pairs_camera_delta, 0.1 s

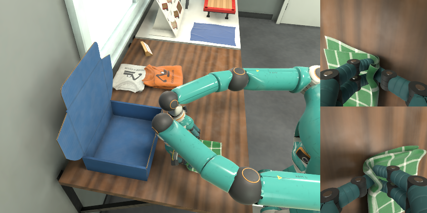R 130 141 973, 42 68 59, 89 -18 -42, 0, tips 0 -5 141, 12 7 144, -12 7 144. L 108 216 903, 42 68 59, -88 17 43, 0, tips 0 6 141, 12 -7 144, -12 -6 144. Base. Camera 825, 1 -69 -72

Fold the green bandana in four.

R: position x=-12 y=+1 z=+5 rotation rx=+0.1 ry=-0.3 rz=+0.2 thumb thumb_x=+0 thumb_y=+23 thumb_z=-14 index index_x=+0 index_y=-19 index_z=-10 middle middle_x=+0 middle_y=-21 middle_z=-11 | L: position x=-11 y=+2 z=+4 rotation rx=+0.0 ry=-0.2 rz=+0.2 thumb thumb_x=+0 thumb_y=-23 thumb_z=-15 index index_x=+0 index_y=+19 index_z=-9 middle middle_x=+0 middle_y=+19 middle_z=-10 | base forward=+0 left=+0 turn_left=+0.0
